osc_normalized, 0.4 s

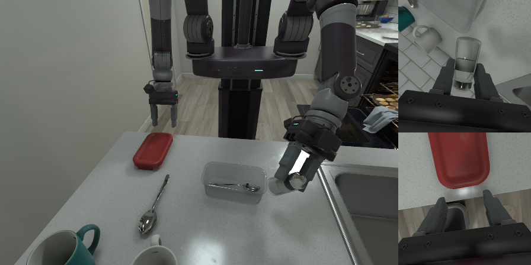R 379 -275 50, 34 0 -94, 0 -100 0, 64. L 664 110 116, 65 -43 -63, 5 85 -52, 37. Camera 978 -11 450, -80 -18 -58, -18 98 -5

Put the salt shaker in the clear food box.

[0.000, 0.000, 0.000, 0.000, 0.000, 0.000, -0.37, -0.098, -0.274, 0.043, -0.371, 0.590, 0.410, 0.54]
